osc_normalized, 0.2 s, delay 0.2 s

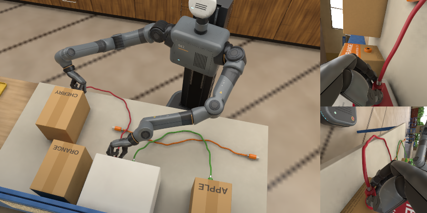R 533 -523 70, 70 9 -71, -30 94 -17, 14, tips 16 33 122, 25 64 126, 6 62 125, -14 43 56. L 765 -124 72, 70 3 -71, -18 97 -14, 14, tips 19 -30 123, 25 -62 125, 6 -59 125, -14 -43 56. Base. Camera 1122 305 1359, -48 -24 -84, -45 89 0

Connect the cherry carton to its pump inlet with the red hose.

[-0.009, -0.004, 0.000, 0.000, 0.000, 0.000, 0.99, 0.000, 0.000, 0.000, 0.000, 0.000, 0.000, 0.000, 0.000, 0.000, 0.000, 0.000, 0.000, 0.001, -0.010, 0.000, 0.000, 0.000, 0.000, 1.00, 0.000, 0.000, 0.000, 0.000, 0.000, 0.000, 0.000, 0.000, 0.000, 0.000, 0.000, 0.000, -0.001, 0.000, 0.001]
